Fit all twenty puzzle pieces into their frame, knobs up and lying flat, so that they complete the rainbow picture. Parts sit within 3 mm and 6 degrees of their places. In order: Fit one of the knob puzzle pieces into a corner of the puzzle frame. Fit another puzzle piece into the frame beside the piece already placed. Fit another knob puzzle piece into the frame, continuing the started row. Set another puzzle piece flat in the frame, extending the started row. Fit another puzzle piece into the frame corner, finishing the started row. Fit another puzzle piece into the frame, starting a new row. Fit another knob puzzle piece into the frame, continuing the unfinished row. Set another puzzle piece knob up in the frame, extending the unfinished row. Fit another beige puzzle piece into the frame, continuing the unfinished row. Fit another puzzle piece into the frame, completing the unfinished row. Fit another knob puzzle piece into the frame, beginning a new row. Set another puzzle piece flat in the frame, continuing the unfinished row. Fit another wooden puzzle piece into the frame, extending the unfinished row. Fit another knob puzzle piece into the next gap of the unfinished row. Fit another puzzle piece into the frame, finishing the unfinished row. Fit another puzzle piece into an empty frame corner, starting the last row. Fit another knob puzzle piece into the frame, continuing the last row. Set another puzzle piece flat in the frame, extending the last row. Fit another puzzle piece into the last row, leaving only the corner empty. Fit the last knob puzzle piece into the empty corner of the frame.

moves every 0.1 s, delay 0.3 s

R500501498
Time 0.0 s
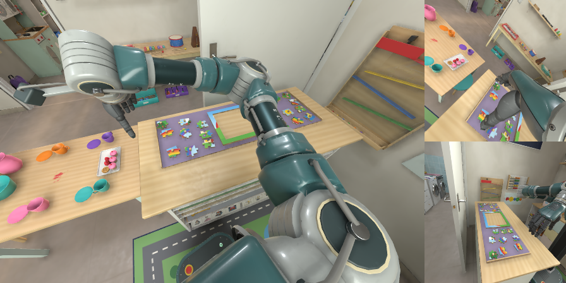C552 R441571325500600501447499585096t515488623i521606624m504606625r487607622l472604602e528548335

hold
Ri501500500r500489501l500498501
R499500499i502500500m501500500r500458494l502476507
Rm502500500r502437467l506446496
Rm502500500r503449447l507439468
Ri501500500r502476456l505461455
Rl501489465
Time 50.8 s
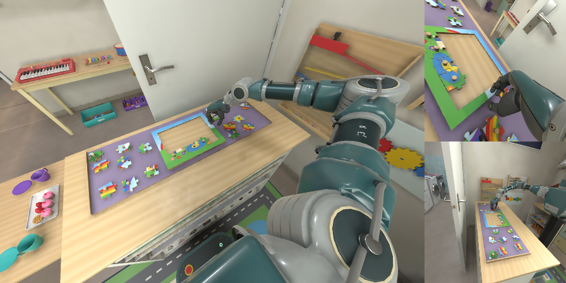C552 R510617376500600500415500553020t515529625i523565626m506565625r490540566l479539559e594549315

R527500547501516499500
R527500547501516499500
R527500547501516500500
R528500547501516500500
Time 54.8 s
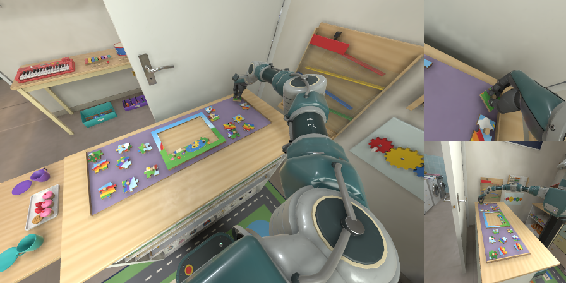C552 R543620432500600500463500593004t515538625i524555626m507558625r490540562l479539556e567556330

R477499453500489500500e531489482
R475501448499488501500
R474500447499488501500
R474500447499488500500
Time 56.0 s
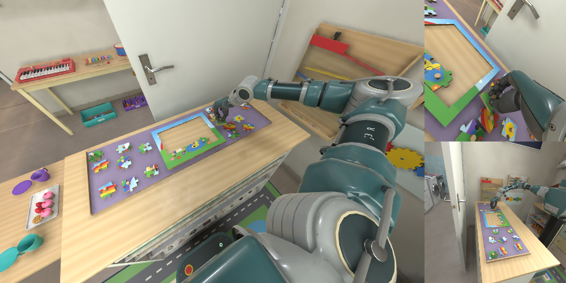C552 R512616372500600501423500564004t515538625i524554626m507558625r490541561l478540555e597548312

R489504477499495501500
R493508487500497501500
R497509494
R499509497
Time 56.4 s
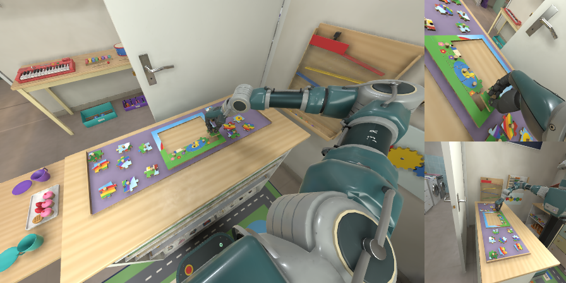C552 R505617358500600500416500554004t515538625i524554626m507558625r490541561l478540555e598549311

R500506499
hold
hold
R499500498
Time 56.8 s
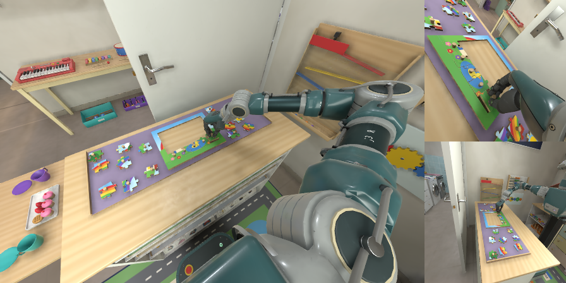C552 R505620356500600500415500553004t515538625i524554626m507558625r490541561l478540555e598550311

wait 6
R500501500
hold
hold
hold
hold
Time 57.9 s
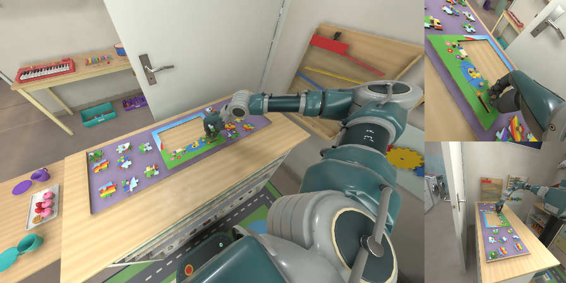C552 R504620357499600500415499553004t515538625i524554626m507558625r490541561l478540555e598550311

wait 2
R500501498500499500500
R501501497500497500500
R501502497500497500500
R500502498
R500502499t502505498l501500499
hold
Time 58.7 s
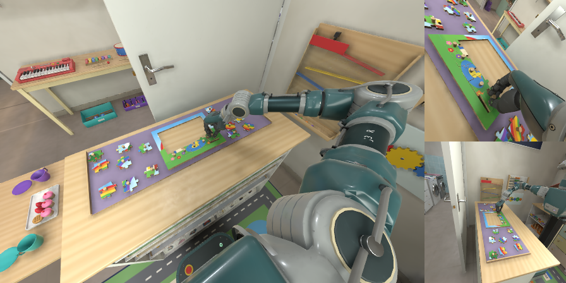C552 R505620356499600500414500551004t515538625i524554626m507558625r490541561l478540555e598550311

R499502498
R499504498
R500504499
R500504499500499500500
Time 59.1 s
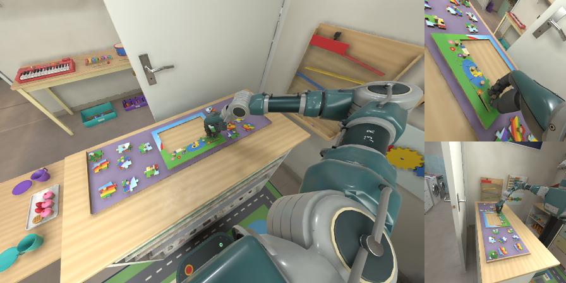C552 R505621356499600500414500550003t516538624i524554626m507558625r490541561l479540555e598550311

R500505499
R500505498
R500504498
R500504498500500499500
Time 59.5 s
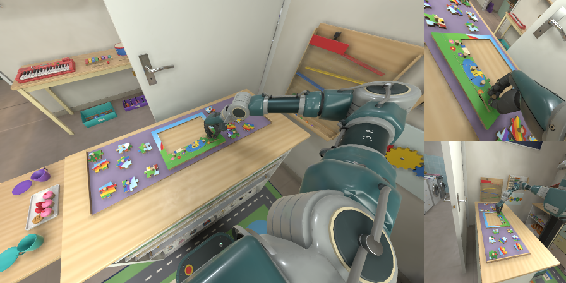C552 R505622357499600500413499550003t516538624i525554626m507558625r490541561l479540555e598550312

hold
R499500499500500500500t500505499i499499500m499497498
R500500498
R500501498
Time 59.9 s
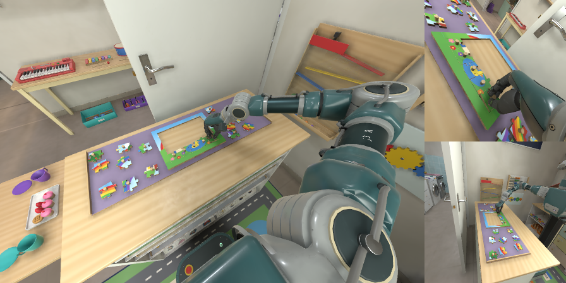C552 R505623357499600500413499550003t516537624i524553625m507558625r490541561l479540555e597550312

hold
hold
hold
R500501498500500499500
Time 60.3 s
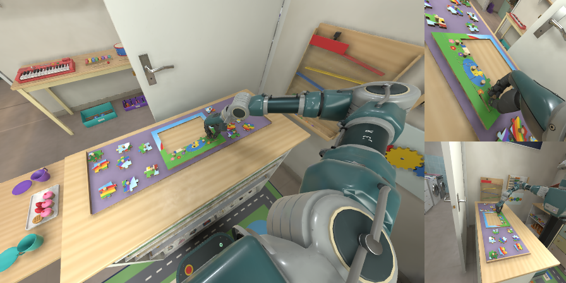C552 R505622356499600500413499550003t516538624i524553625m506558625r490541561l479540555e598550312

R500499497503499498500
R499497497506497497500
R499497497506497498500
hold
R500501498
R500503498t499505499m500497500
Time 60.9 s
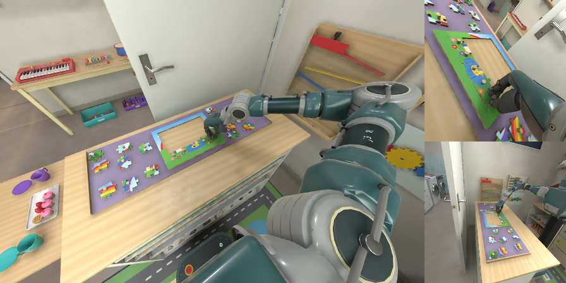C552 R505622356501600504412500548003t516538624i524554626m506558625r490541561l479540555e598550311

R500504498
R499505499
R499504499
R500503499
